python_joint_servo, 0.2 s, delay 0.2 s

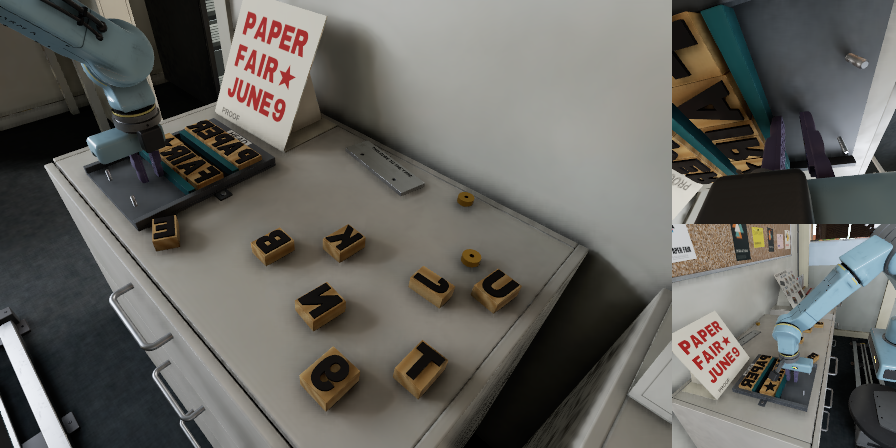R joints -58 53 -30 91 20 53 90, 500 364 23, 0 1 -100, -100 0 0, 17. Torso joints 411. Base. Camera 305 -266 434, 53 52 -67, 71 -70 2
arm.servo_j([-1.010, 0.926, -0.517, 1.583, 0.353, 0.919, 1.564])
arm.gripper.move(0.017)
torso.move(0.411)
base.move(0.000, 0.000, 0.000)

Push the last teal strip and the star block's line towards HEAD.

arm.servo_j([-0.975, 0.957, -0.518, 1.511, 0.331, 0.964, 1.551])
